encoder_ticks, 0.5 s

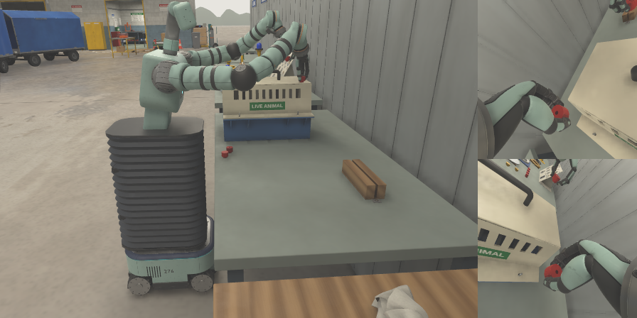R joints 89 50 -36 74 119 -102 17, 628 -146 292, 0 0 -100, 58 82 0, 21, tips 13 20 104, 18 53 105, 3 54 106. L joints 97 51 -39 76 110 -116 59, 630 181 342, -7 5 -100, -94 35 8, 21, tips 12 -22 104, 18 -55 105, 3 -55 105. Torso joints 183. Base. Camera 282 -1579 507, 5 93 -37, 100 -6 -2
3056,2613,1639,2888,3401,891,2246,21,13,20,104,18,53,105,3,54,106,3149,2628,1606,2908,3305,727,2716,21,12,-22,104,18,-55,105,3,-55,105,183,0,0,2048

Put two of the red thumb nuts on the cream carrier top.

3054,2616,1641,2889,3403,891,2244,6,14,34,101,17,45,102,4,49,104,3151,2626,1604,2908,3305,726,2719,6,13,-34,101,17,-48,103,3,-50,103,183,-1,35,2048
